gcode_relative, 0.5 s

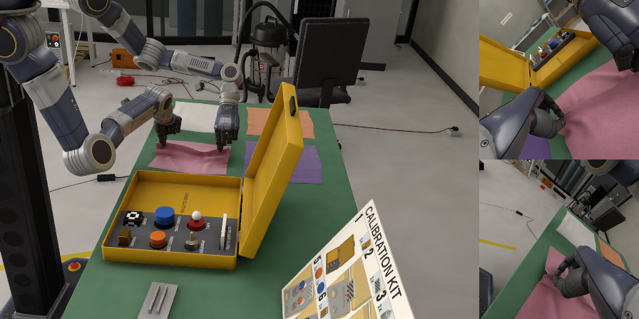R 297 181 47, 0 2 -100, 0 100 2, 0, tips 16 42 122, 17 56 124, 7 45 63, -10 43 56, -22 42 51. L 484 182 48, 0 -3 -100, 0 100 -3, 0, tips 15 -40 123, 17 -54 124, 7 -45 62, -10 -43 56, -22 -41 51. Base. Camera 630 -1131 771, -5 86 -50, 99 9 6

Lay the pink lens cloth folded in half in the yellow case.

T1 G91 G1 X0.6 Y0.2 Z24.5
T2 G91 G1 X-0.9 Y0.0 Z24.2
